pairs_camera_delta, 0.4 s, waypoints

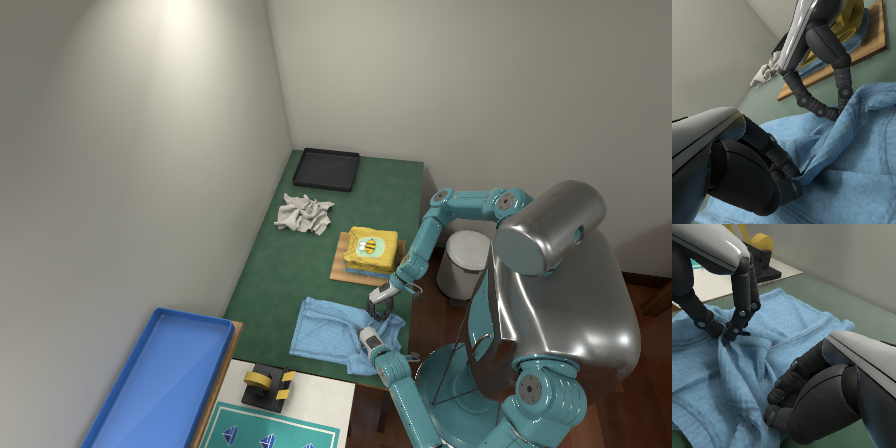R 149 313 1241, 4 88 47, -100 3 4, 2, tips 16 39 122, 21 54 124, 4 58 125. L 102 380 1168, -5 47 88, 49 78 -38, 0, tips 15 -41 123, 21 -56 125, 4 -55 124. Base. Camera 1195, -5 -62 -78

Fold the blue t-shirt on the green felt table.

R: position x=+2 y=-5 z=+7 rotation rx=-0.1 ry=+0.0 rz=+0.0 thumb thumb_x=+0 thumb_y=+0 thumb_z=+1 index index_x=+0 index_y=+0 index_z=+0 middle middle_x=+0 middle_y=-2 middle_z=+0 | L: position x=+0 y=+0 z=+0 thumb thumb_x=+1 thumb_y=-13 thumb_z=-5 index index_x=+0 index_y=+8 index_z=-3 middle middle_x=+0 middle_y=+3 middle_z=-2 | base forward=+0 left=+0 turn_left=+0.0
